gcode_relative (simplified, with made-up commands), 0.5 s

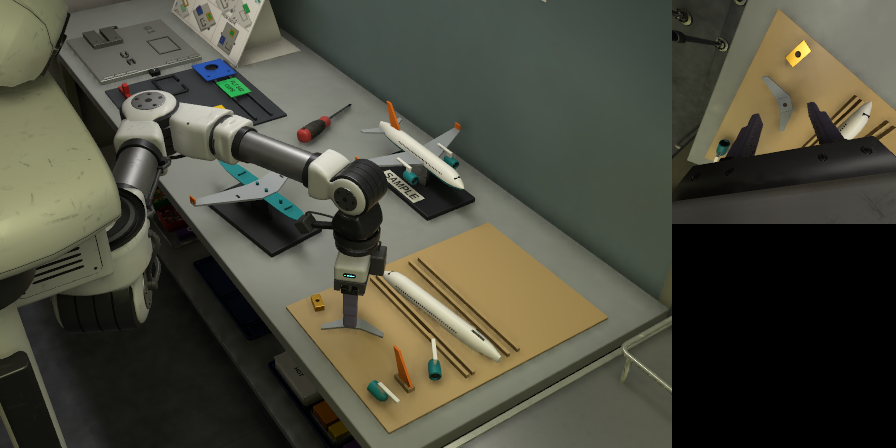R 609 -2 52, -1 0 -100, 68 74 -1, 64. Base. Camera 110 -750 907, 42 67 -61, 85 -52 0

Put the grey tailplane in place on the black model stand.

G91 G1 X2.1 Y1.4 Z-31.8 A0.0 B-0.1 C0.1 S39.7
